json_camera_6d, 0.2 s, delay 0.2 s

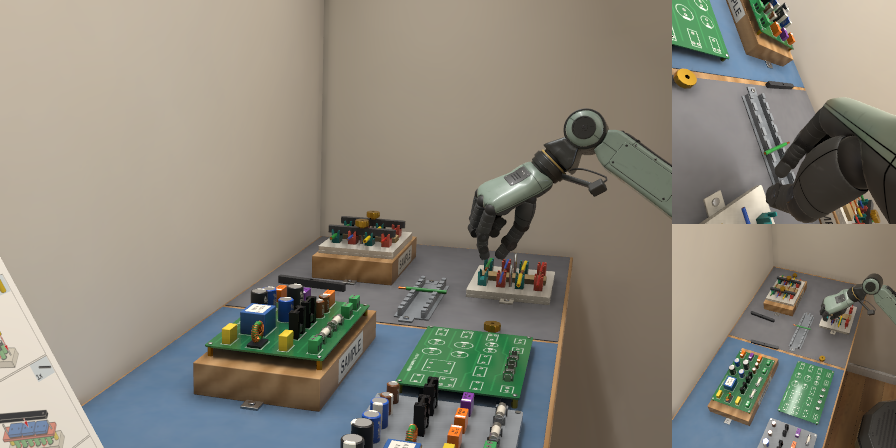R 281 47 1601, -16 86 48, -96 -2 -29, 2, tips 20 41 149, 21 72 150, 8 53 90, -13 48 80. Base. Camera 1320, 2 -98 -21
{"arm": {"position": [0.281, 0.047, 1.601], "rotation": [0.237, 0.509, -0.827, -0.958, -0.020, -0.286], "gripper": 0.002, "thumb": [0.020, 0.041, 0.149], "index": [0.021, 0.072, 0.150], "middle": [0.008, 0.053, 0.090], "ring": [-0.013, 0.048, 0.080]}, "base": [0.000, 0.000, 0.000]}

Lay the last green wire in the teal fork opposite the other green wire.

{"arm": {"position": [0.253, 0.047, 1.597], "rotation": [0.495, 0.468, -0.733, -0.843, 0.053, -0.535], "gripper": 0.003, "thumb": [0.020, 0.040, 0.149], "index": [0.021, 0.072, 0.150], "middle": [0.008, 0.053, 0.090], "ring": [-0.013, 0.048, 0.080]}, "base": [0.000, 0.000, 0.000]}
